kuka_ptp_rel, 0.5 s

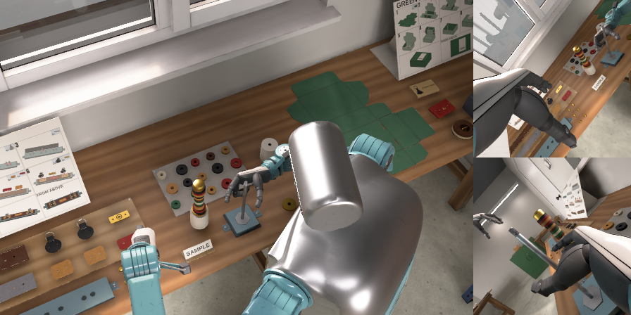R joints 3 43 -24 105 134 -48 -12, 348 -104 133, -38 93 0, 93 38 0, 51, tips 17 3 125, 14 94 126, 7 44 68. L joints 9 107 20 129 117 -57 -2, 383 272 354, 0 0 -100, -71 70 0, 96, tips 15 12 123, 21 -106 124, 4 -106 125. Torso joints 280. Base. Camera -52 675 1558, 29 -51 -81, -84 -54 4

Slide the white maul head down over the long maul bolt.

R: GRIP(69.9)
R: SET_thumb({thumb_x -2.6, thumb_y -2.5, thumb_z -0.1})
R: SET_index({index_x 0.4, index_y 0.8, index_z -0.5})
R: SET_middle({middle_x 0.0, middle_y -0.6, middle_z 4.0})
